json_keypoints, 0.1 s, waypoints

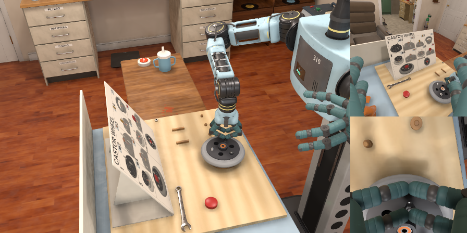R 371 -55 60, 0 0 -100, -94 34 0, 0, tips 19 -6 109, 19 7 109, -19 7 108, -19 -7 108. L 334 346 445, 78 -56 -28, -55 -83 11, 112, tips 19 66 131, 19 -66 131, -19 -66 131, -19 66 131. Base. Camera 721 883 942, -14 -78 -62, -98 21 -4
{"right": {"points": [371.1, -55.2, 180.4, 380.9, -58.5, 60.4, 362.1, -51.7, 60.3], "thumb": [18.6, -6.2, 108.7], "index": [18.6, 7.0, 108.6], "middle": [-18.6, 6.9, 108.0], "ring": [-18.6, -7.0, 108.0]}, "left": {"points": [239.7, 412.5, 478.2, 297.7, 291.2, 452.4, 370.0, 400.3, 438.1], "thumb": [18.6, 66.1, 131.0], "index": [18.6, -66.1, 131.0], "middle": [-18.6, -66.1, 131.0], "ring": [-18.6, 66.2, 131.0]}, "base": [0.0, 0.0, 0.000]}

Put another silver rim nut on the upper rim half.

{"right": {"points": [360.8, -45.3, 180.0, 364.7, -54.2, 60.0, 355.9, -36.2, 60.0], "thumb": [18.6, -5.7, 108.2], "index": [18.6, 5.2, 107.4], "middle": [-18.6, 6.8, 108.1], "ring": [-18.6, -6.8, 108.0]}, "left": {"points": [239.8, 412.5, 478.1, 297.8, 291.3, 452.2, 370.1, 400.4, 438.0]}, "base": [-0.1, 0.2, 0.001]}
